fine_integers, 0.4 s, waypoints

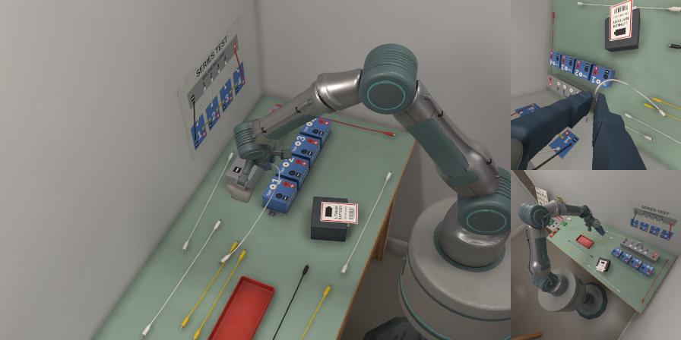R 597 70 310, 16 -45 -88, -8 88 -47, 7. Camera -12 893 1447, 41 -52 -75, -83 -56 -7
59746,7012,30957,-1787,29127,-7167,723

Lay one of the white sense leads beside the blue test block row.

52538,2774,31143,-9481,29539,-12554,605
